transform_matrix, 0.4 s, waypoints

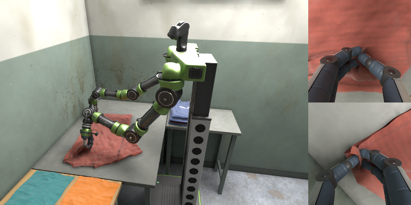R 797 -348 861, 6 0 -100, -91 41 -5, 0, tips 0 -9 146, 12 8 148, -12 9 148. L 623 148 881, 0 0 -100, 9 100 0, 0, tips 0 5 146, 12 -5 148, -12 -5 147. Base. Camera 65 1120 1760, 10 -88 -46, -99 -12 2
right matrix: -0.408 -0.911 0.057 0.797 -0.913 0.408 -0.003 -0.348 -0.021 -0.053 -0.998 0.861; gripper: 0.000; thumb: 0.000 -0.009 0.146; index: 0.012 0.008 0.148; middle: -0.012 0.009 0.148
left matrix: -0.996 0.094 0.000 0.623 0.094 0.996 -0.005 0.148 0.000 -0.005 -1.000 0.881; gripper: 0.000; thumb: 0.000 0.005 0.146; index: 0.012 -0.005 0.148; middle: -0.012 -0.005 0.147
base: 0.000 0.000 0.000

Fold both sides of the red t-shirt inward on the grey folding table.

right matrix: -0.408 -0.911 0.066 0.790 -0.913 0.409 0.000 -0.348 -0.027 -0.060 -0.998 0.874; thumb: 0.000 0.023 0.125; index: 0.012 -0.019 0.132; middle: -0.012 -0.019 0.133
left matrix: -0.996 0.094 0.000 0.624 0.094 0.996 -0.005 0.149 0.000 -0.005 -1.000 0.880; thumb: 0.000 -0.027 0.124; index: 0.012 0.023 0.131; middle: -0.012 0.020 0.132
